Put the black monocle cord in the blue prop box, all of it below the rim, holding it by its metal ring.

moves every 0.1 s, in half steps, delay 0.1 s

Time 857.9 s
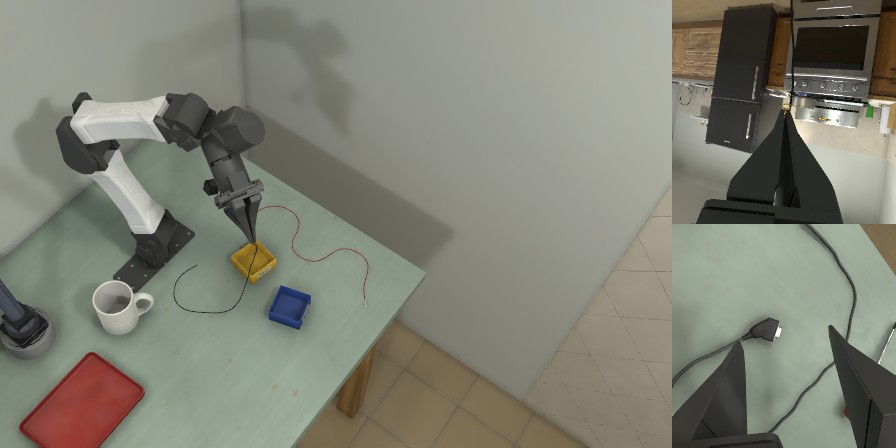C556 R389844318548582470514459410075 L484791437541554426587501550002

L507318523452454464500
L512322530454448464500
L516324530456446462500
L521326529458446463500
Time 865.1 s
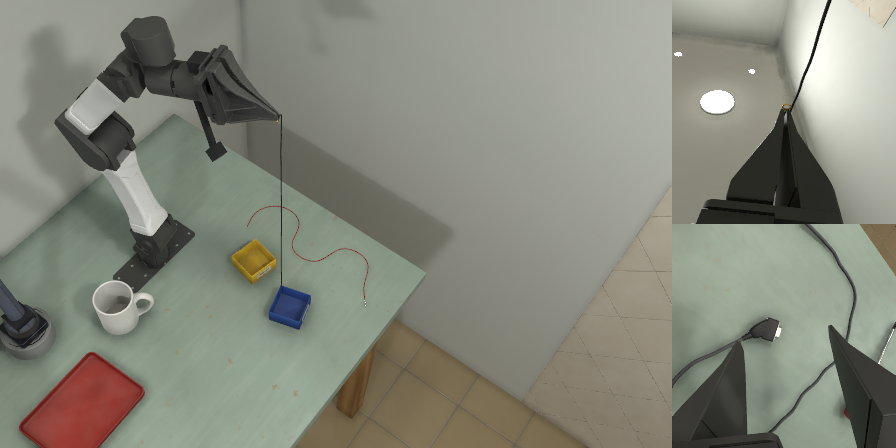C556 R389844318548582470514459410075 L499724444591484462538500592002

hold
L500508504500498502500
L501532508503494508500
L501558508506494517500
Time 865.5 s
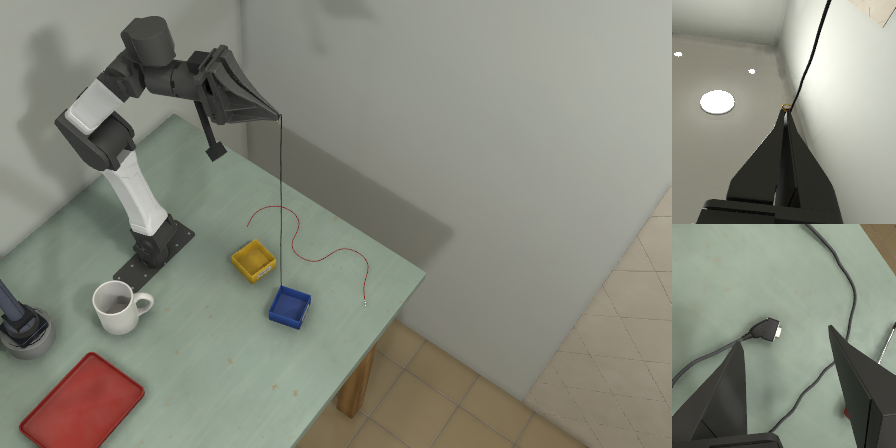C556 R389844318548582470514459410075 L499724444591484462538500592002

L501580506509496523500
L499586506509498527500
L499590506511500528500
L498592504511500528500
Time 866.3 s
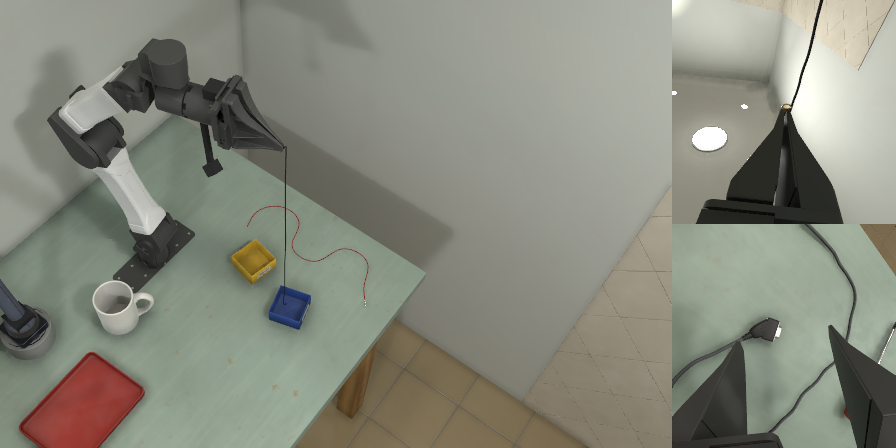C556 R389844318548582470514459410075 L500744444593504463537500593002

L490586499509504525500
L490590501509504527500
L490588501509502527500
L492586501509502525500
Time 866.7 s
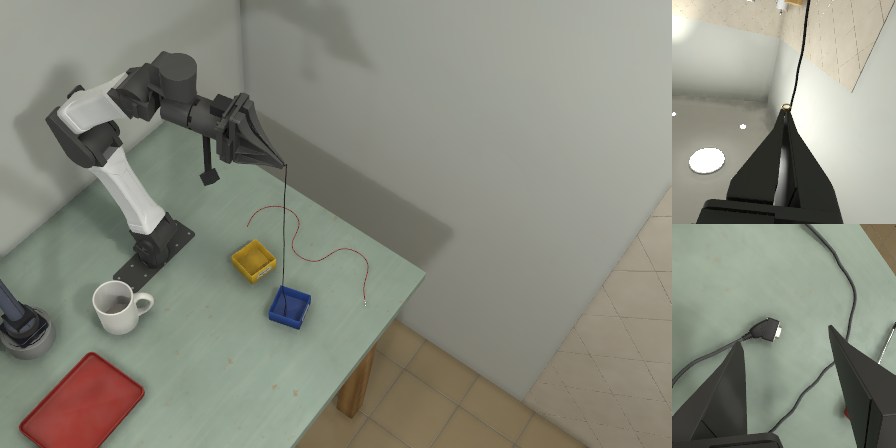C556 R389844318548582470514459410075 L499754444591515462538499592002

L490586501509500525500
L490588503509500525500
L487586504509500525500
L489586507507500525500
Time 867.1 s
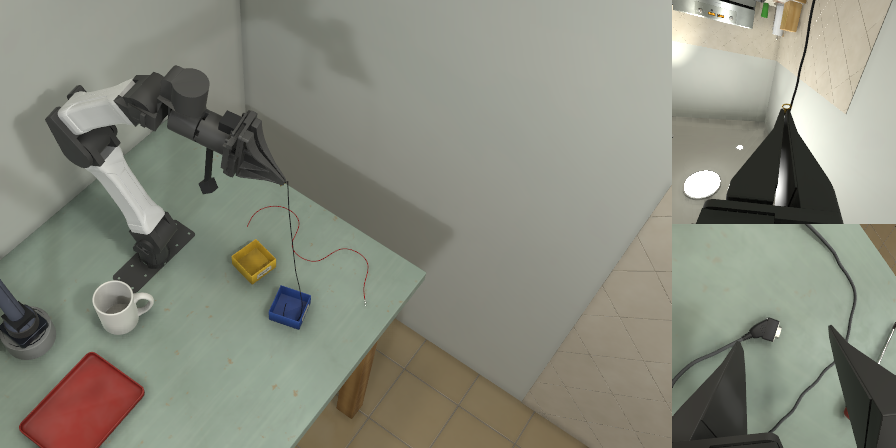C556 R389844318548582470514459410075 L499766444589527463539499592002

L491588509507500525500
L491586507507500527500
L491584507509500527500
L492584503509500527500
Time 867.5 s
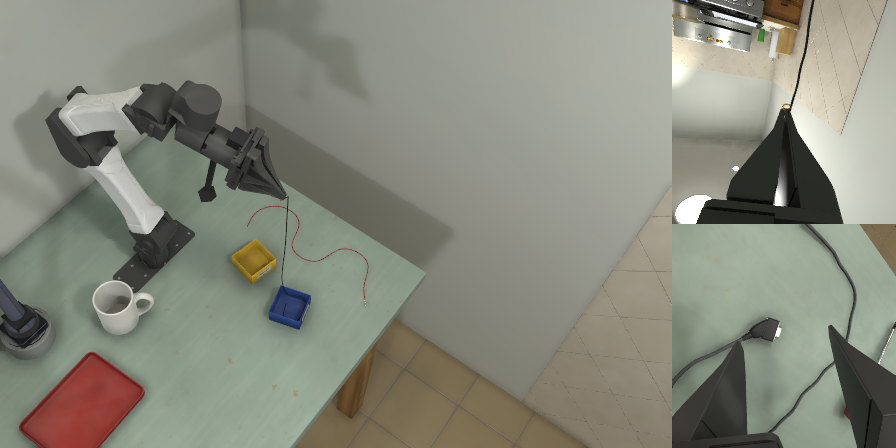C556 R389844318548582470514459410075 L499775444586536464539499592002

L494588501509500527500
L494598497510500530500
L497604496510498531500
L497602496510498531500
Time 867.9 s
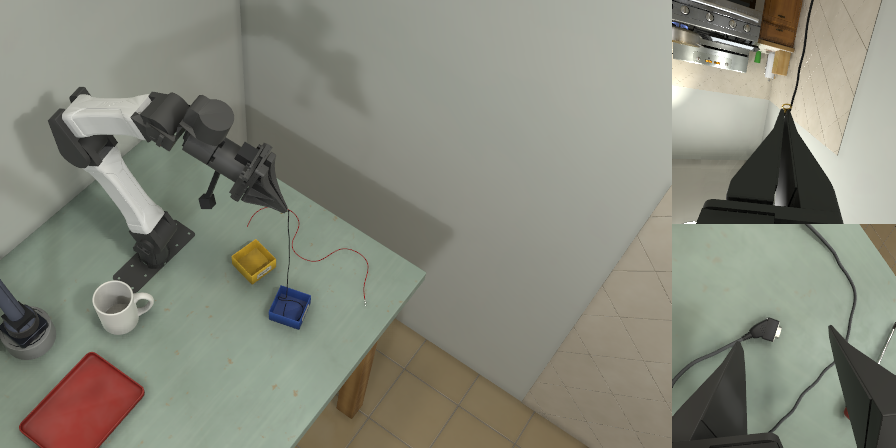C556 R389844318548582470514459410075 L499785444582545466539499592002

L498600498510498531500
L500600500512498530500
L498596500512498530500
L496592500511498528500
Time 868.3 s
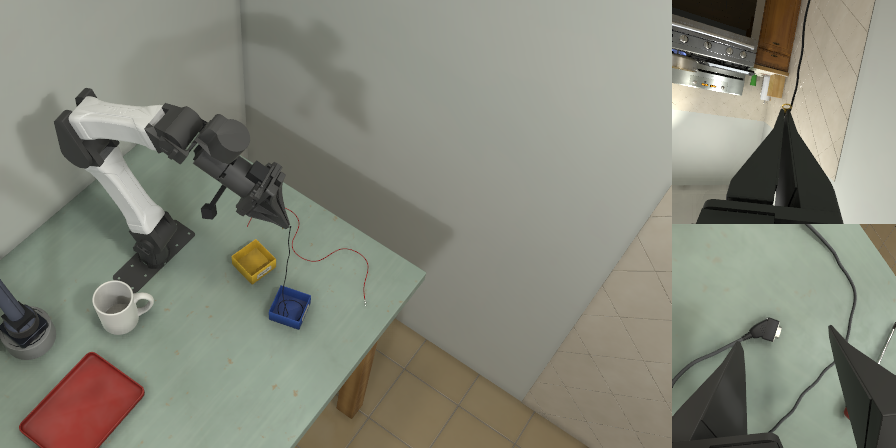C556 R389844318548582470514459410075 L500797444576557469539499592002

L496588500509498525500
L500586500509498523500
L504584499507498521500
L510582497508498519500
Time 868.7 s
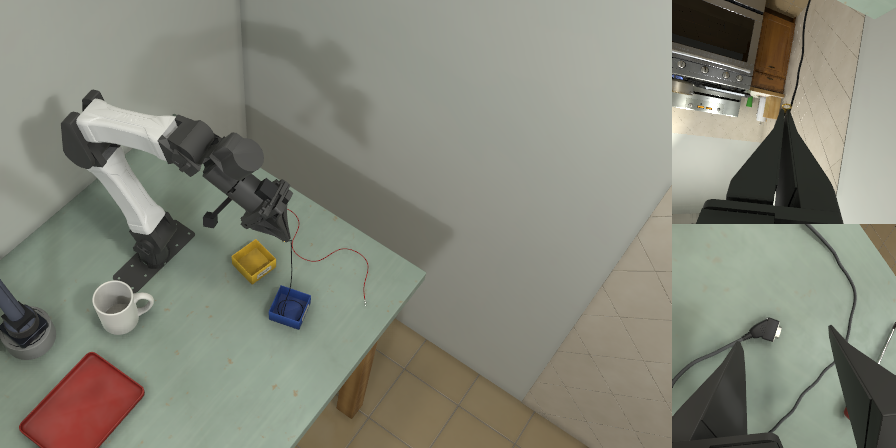C556 R389844318548582470514459410075 L499806444571565471539499592002

L515580496506498517500
L517578494506498517500
L517578494506498517500
L513580496506498517500
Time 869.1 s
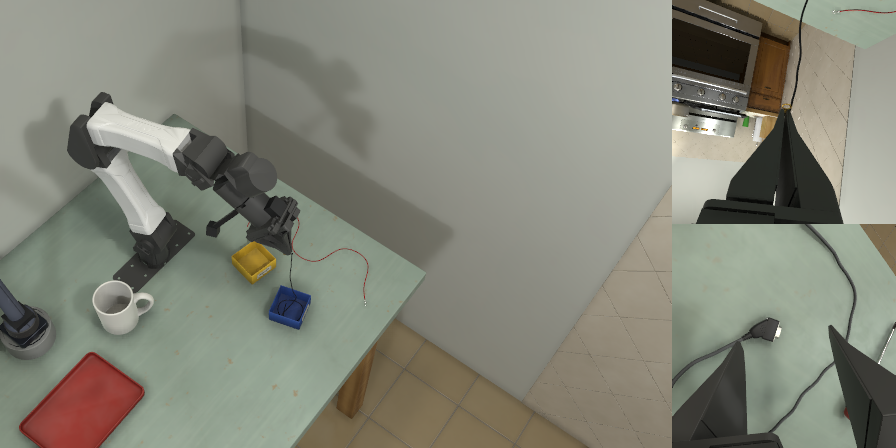C556 R389844318548582470514459410075 L500817444564572474539499592002

L510582497508498519500
L506584497508498519500
L506584497508498519500
L506584497508498519500
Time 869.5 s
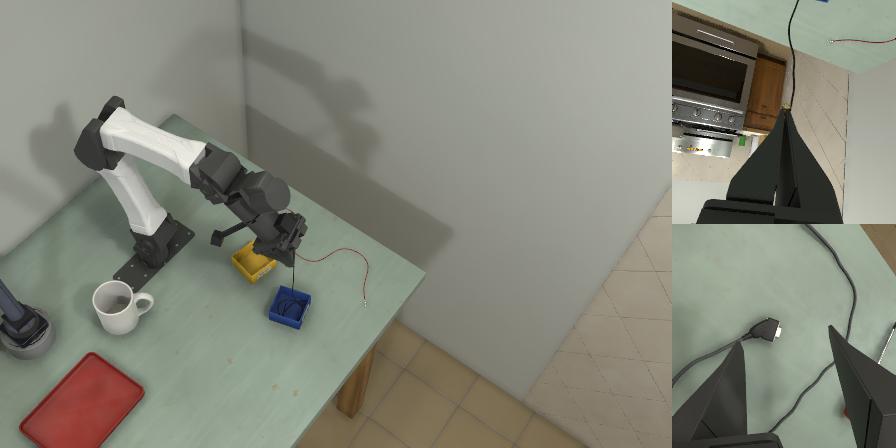C556 R389844318548582470514459410075 L501827443558579477539498592002

L504584499508498519500
L504582497508498519500
L505580495508498517500
L509580491506498515500
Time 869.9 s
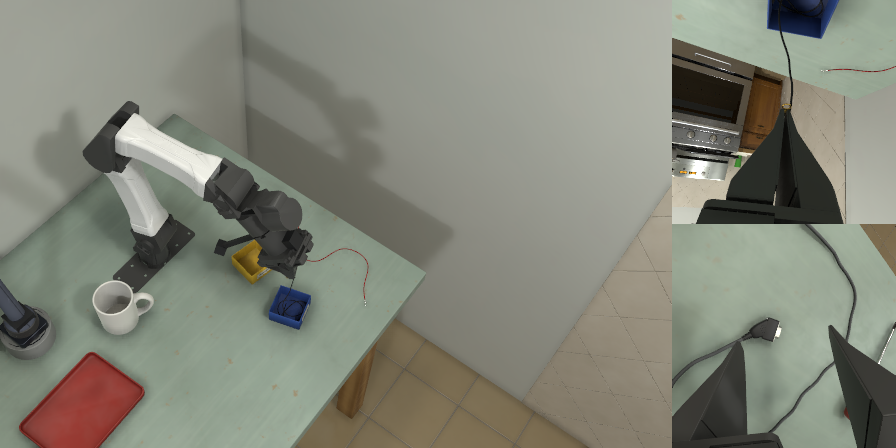C556 R389844318548582470514459410075 L501838443549585481539498592002

L511580491
L511582491
L509582493
L507582493
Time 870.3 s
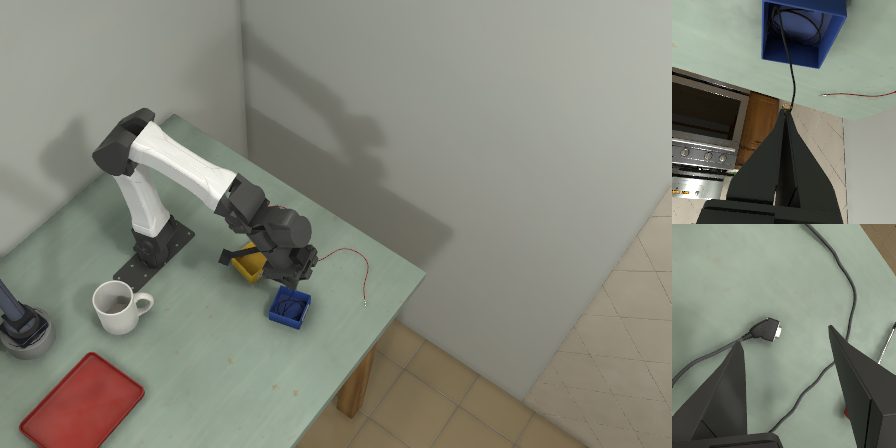C556 R389844318548582470514459410075 L501847443544588483539498592002

L507582495
L502576498500500500500
L498568502502500502500
L498550502
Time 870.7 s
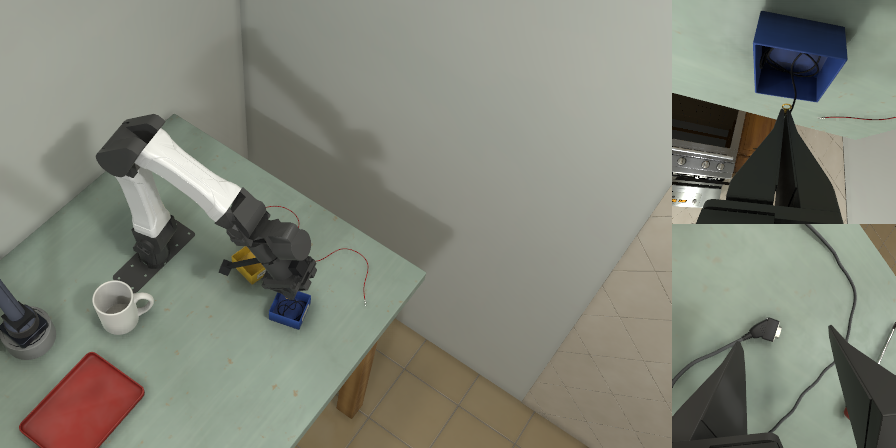C556 R389844318548582470514459410075 L500858443543589484539498592002

L500534500502500500500
hold
hold
L502514500
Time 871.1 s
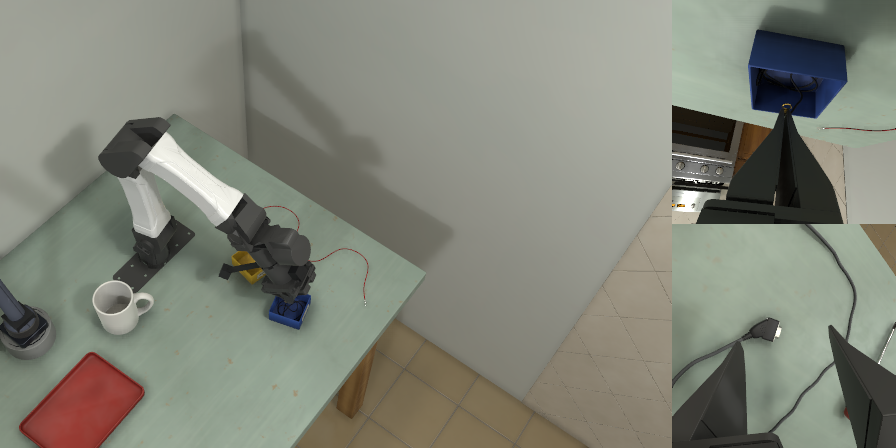C556 R389844318548582470514459410075 L500861443543589484539498592002

hold
hold
hold
hold
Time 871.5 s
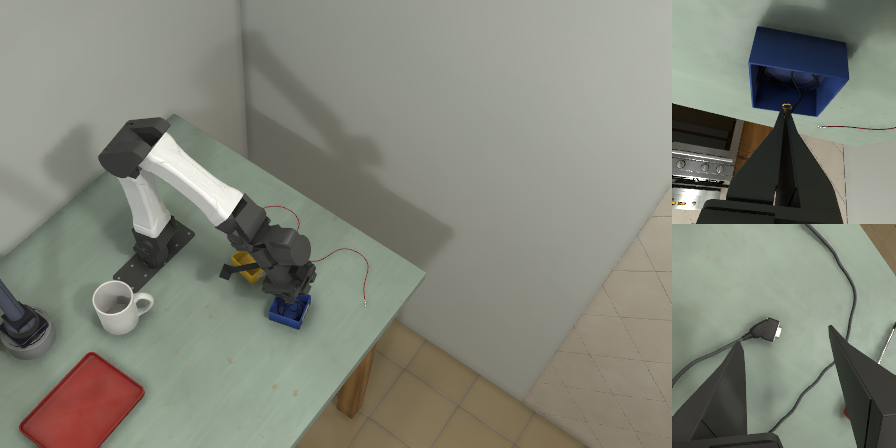C556 R389844318548582470514459410075 L501861443543589484539498592002

hold
hold
hold
hold
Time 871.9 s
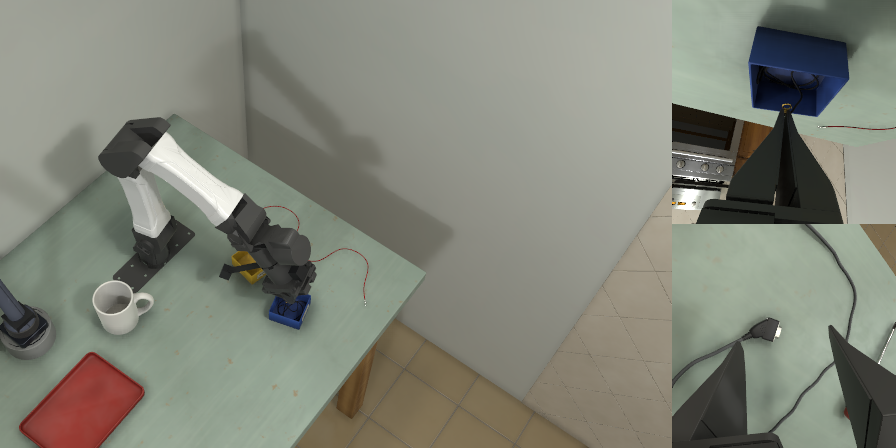C556 R389844318548582470514459410075 L501861443543589484539498592002

hold
L498524500500496502500
L498532498498494502500
L500542498
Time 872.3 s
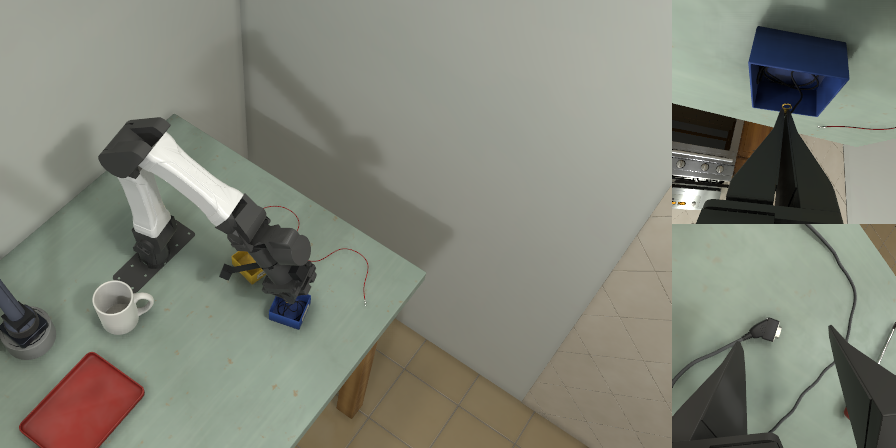C556 R389844318548582470514459410075 L501861443544589484539498592002

L498548500
L500550500
L502548500
L500544500
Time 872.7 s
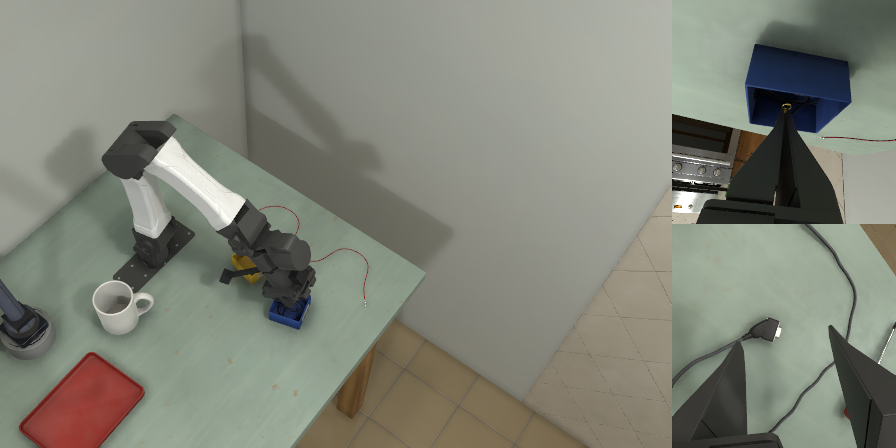C556 R389844318548582470514459410075 L500866443542589484538499593002

L498542502500498502500
L496534503
L496526503500498504520
hold
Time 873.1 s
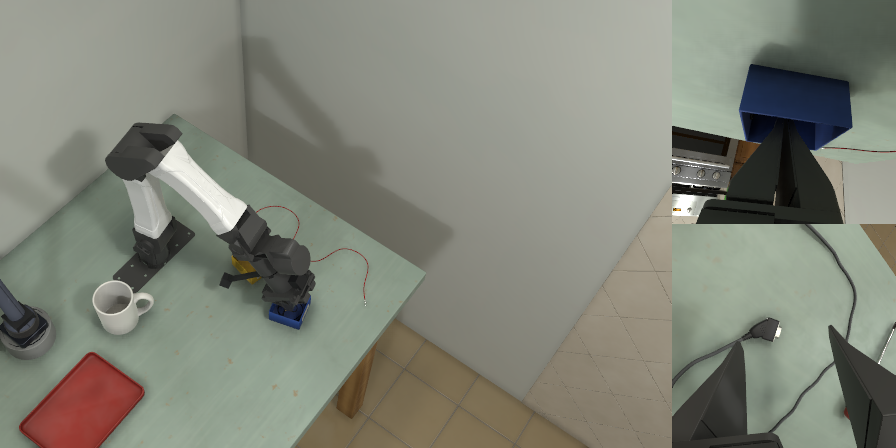C556 R389844318548582470514459410075 L500870443542589484538499593002

hold
hold
hold
hold
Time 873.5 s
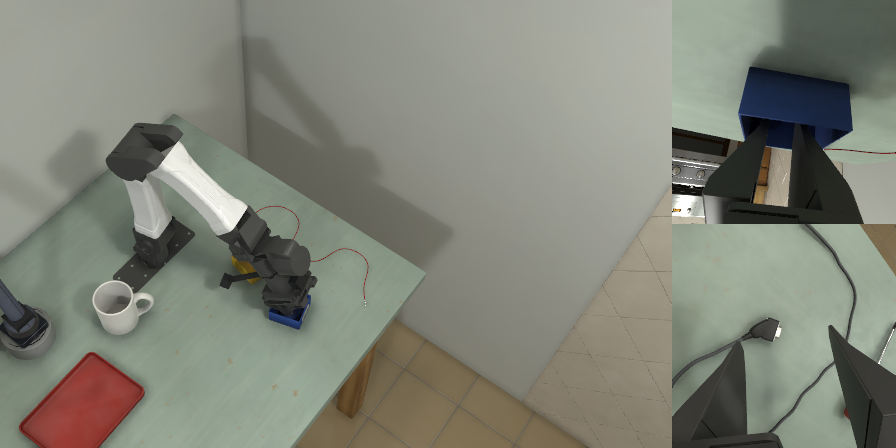C556 R389844318548582470514459410075 L500870443542589484538499593022

L487492506501498506500
L476468511503498508500
L466442514505496511500
L460412517505496511500
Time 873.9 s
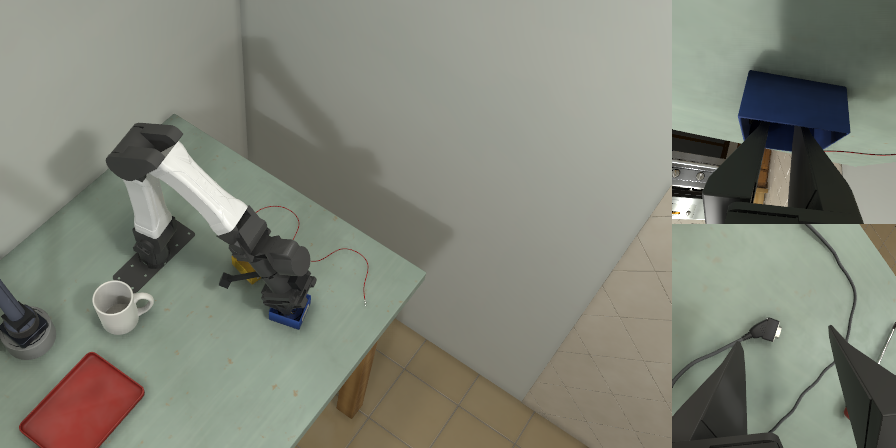C556 R389844318548582470514459410075 L498871444540590485538499593022

L462384515
L459372519
L453378522502498500500
L449388524504498500500
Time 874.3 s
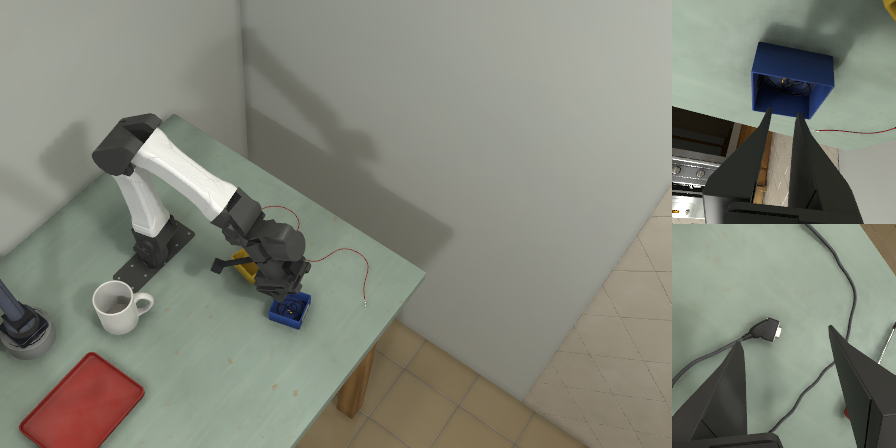C556 R389844318548582470514459410075 L495857445540590485537499593022

L460406517502498498500
L475426509500498496500
L485450504
L490468501
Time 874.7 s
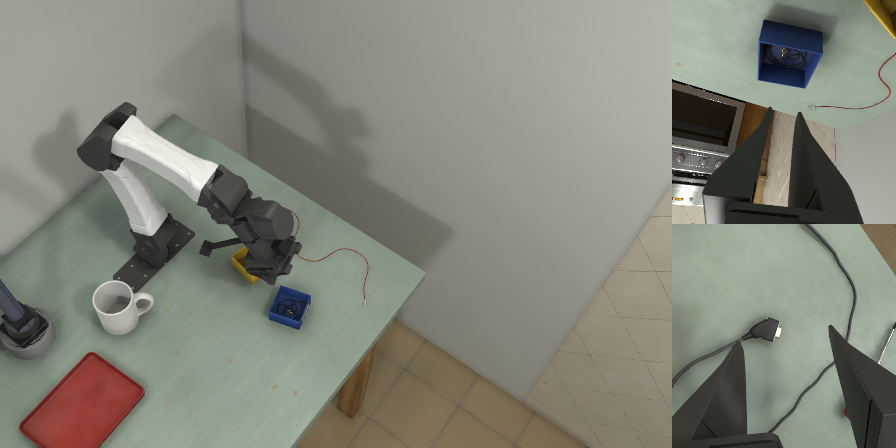C556 R389844318548582470514459410075 L491844447542589485537498593022

hold
hold
hold
hold
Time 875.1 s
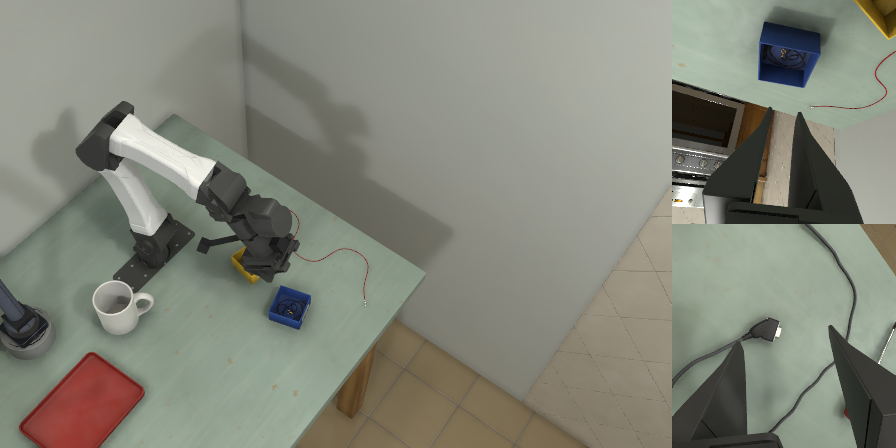C556 R389844318548582470514459410075 L490844448541590485537498593022

L495490509498506500500
L489498527498514502500
L489500557498516504500
L491500586498518504500
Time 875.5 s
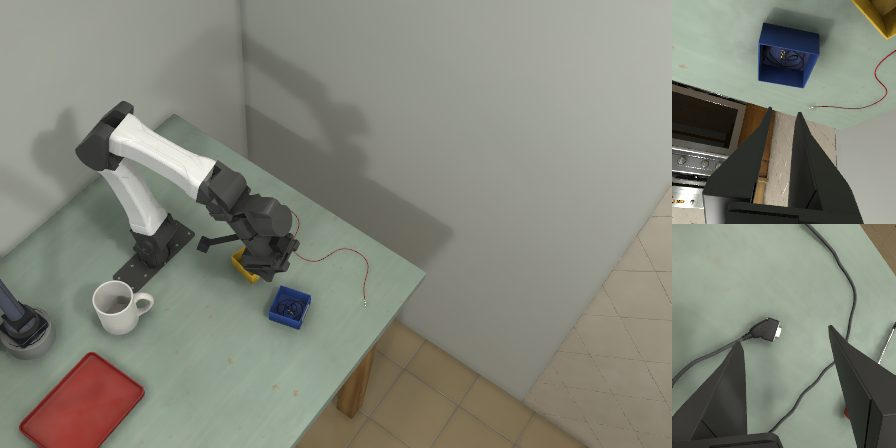C556 R389844318548582470514459410075 L490843449541590484539499592022

L493506606500514504500
L493508608499510506500
L493508590499506506500
L494506566500502504500
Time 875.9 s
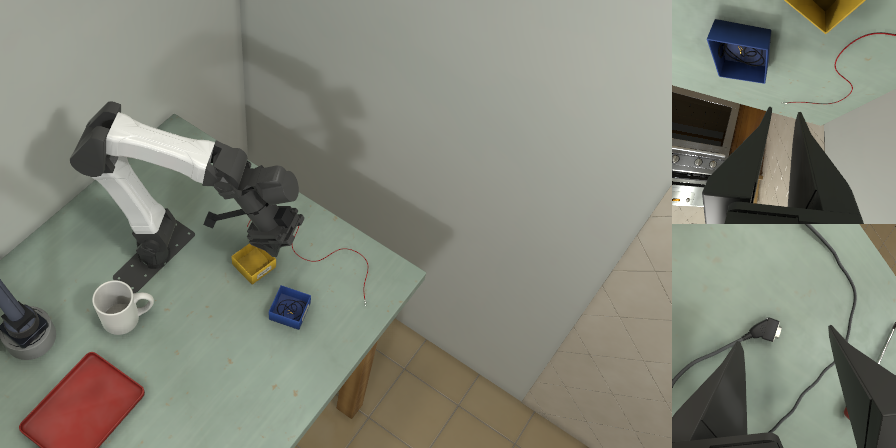C556 R389844318548582470514459410075 L492843465541590484537499593022

L491504537
hold
hold
hold
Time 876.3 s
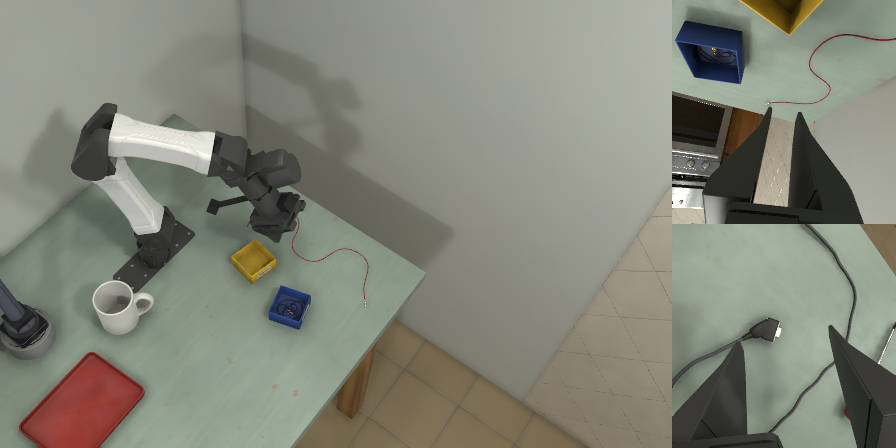C556 R389844318548582470514459410075 L492843470542590485537499593022

hold
hold
hold
hold
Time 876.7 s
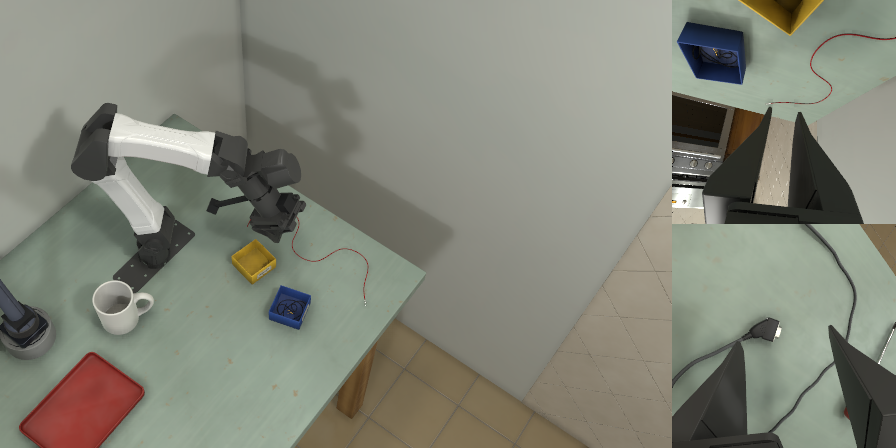C556 R389844318548582470514459410075 L492843470541590484538499592022

hold
hold
hold
hold
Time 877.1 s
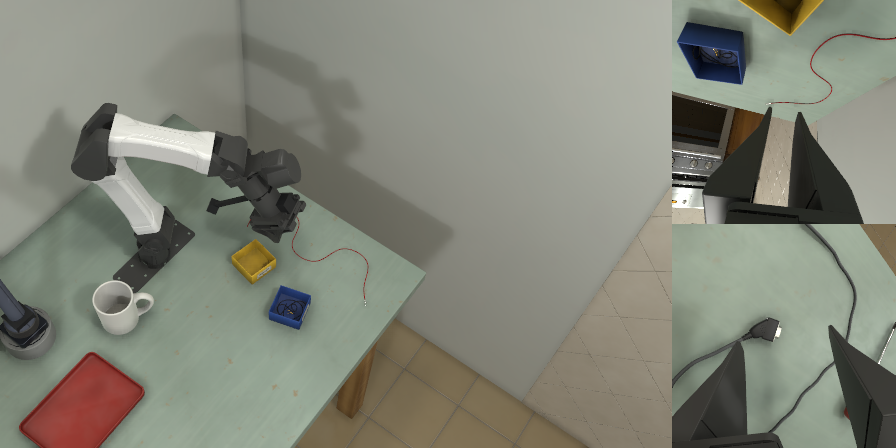C556 R389844318548582470514459410075 L492843470541590484538499592022

hold
hold
hold
hold
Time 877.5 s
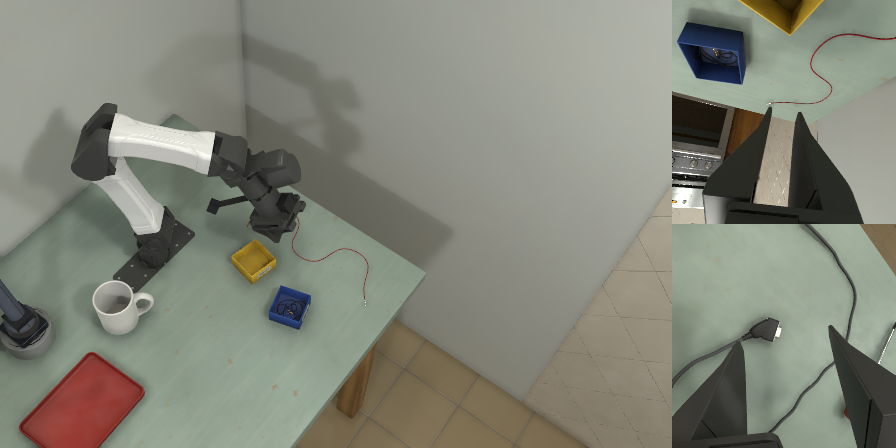C556 R389844318548582470514459410075 L492843470541590484538499592022

done
